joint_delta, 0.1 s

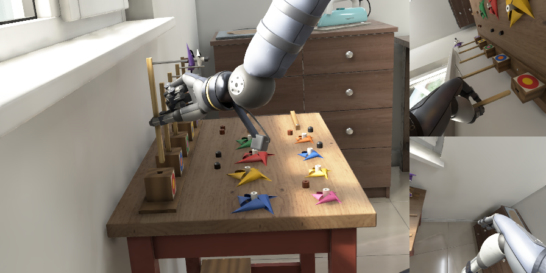R joints 76 49 -50 113 61 -99 50, 545 -225 419, 0 0 -100, 100 0 0, 96, tips 15 -12 123, 21 106 124, 4 106 125, -13 107 122, -28 104 102. L joints 28 92 -84 85 -103 -44 117, 454 626 163, 78 53 -33, -57 82 -5, 0, tips 15 -37 124, 16 -57 125, 7 -45 65, -10 -42 58, -22 -41 52. Torso joints 718. Base. Camera -214 1243 393, 64 -71 -29, -76 -65 -8

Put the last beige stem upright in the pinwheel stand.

R500501500501500500500500t500500500 L497478499472496493500500t501494498i501506498m500500500r500500500l500500500 B500500500
